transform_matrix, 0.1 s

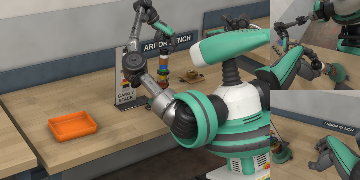R 540 -235 221, 0 49 -87, 100 0 0, 32, tips 15 15 124, 15 79 125, 6 44 74, -10 40 66, -22 39 60. L 548 -3 273, 1 0 -100, 62 78 0, 31, tips 16 -22 124, 24 -67 125, 6 -68 125, -10 -40 64, -21 -40 57. Base. Camera -769 1017 957, 74 -49 -47, -54 -84 2
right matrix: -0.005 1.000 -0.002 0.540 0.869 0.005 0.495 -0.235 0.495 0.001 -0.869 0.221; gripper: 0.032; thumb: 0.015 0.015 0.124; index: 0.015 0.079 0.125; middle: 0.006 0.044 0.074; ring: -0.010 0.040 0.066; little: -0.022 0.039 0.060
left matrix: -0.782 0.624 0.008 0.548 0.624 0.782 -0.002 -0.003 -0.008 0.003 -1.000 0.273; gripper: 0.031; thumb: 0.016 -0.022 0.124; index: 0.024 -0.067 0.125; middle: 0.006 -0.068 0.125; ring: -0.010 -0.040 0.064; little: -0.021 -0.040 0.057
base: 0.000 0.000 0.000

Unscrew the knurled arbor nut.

right matrix: -0.005 1.000 -0.002 0.540 0.869 0.005 0.495 -0.236 0.495 0.001 -0.869 0.221; index: 0.015 0.080 0.125; middle: 0.007 0.044 0.074; ring: -0.010 0.041 0.066; little: -0.021 0.039 0.060
left matrix: -0.876 0.481 0.007 0.548 0.481 0.877 -0.001 -0.003 -0.007 0.003 -1.000 0.273; gripper: 0.016; thumb: 0.017 -0.039 0.121; index: 0.023 -0.061 0.124; middle: 0.006 -0.059 0.123; ring: -0.010 -0.040 0.061; little: -0.021 -0.040 0.056
